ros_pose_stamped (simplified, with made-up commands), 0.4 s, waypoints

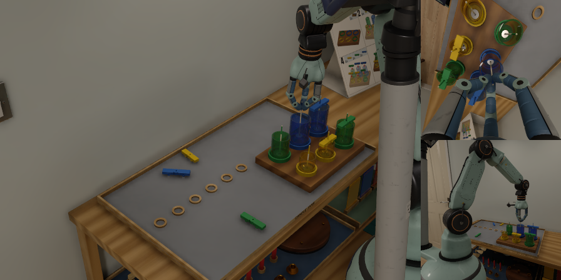R 388 -196 165, 2 1 -100, 100 -2 2, 0, tips 0 -6 146, 9 5 146, -5 3 146. Base. Camera -315 882 948, 57 -58 -58, -72 -70 -1
pose: {position: {x: 0.3882, y: -0.1960, z: 0.1654}, orientation: {x: 0.715, y: 0.699, z: 0.010, w: 0.002}}
gripper: {position: 0.0000}
thumb: {thumb_x: 0.0000, thumb_y: -0.0055, thumb_z: 0.1463}
index: {index_x: 0.0095, index_y: 0.0054, index_z: 0.1464}
middle: {middle_x: -0.0050, middle_y: 0.0030, middle_z: 0.1462}
base: {forward: 0.0000, left: 0.0000, turn_left: 0.000}

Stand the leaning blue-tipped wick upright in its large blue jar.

pose: {position: {x: 0.3868, y: -0.1966, z: 0.1486}, orientation: {x: 0.715, y: 0.699, z: 0.020, w: 0.002}}
thumb: {thumb_x: 0.0000, thumb_y: -0.0027, thumb_z: 0.1448}
index: {index_x: 0.0054, index_y: 0.0026, index_z: 0.1444}
middle: {middle_x: -0.0019, middle_y: 0.0023, middle_z: 0.1448}
base: {forward: -0.0002, left: 0.0002, turn_left: 0.000}
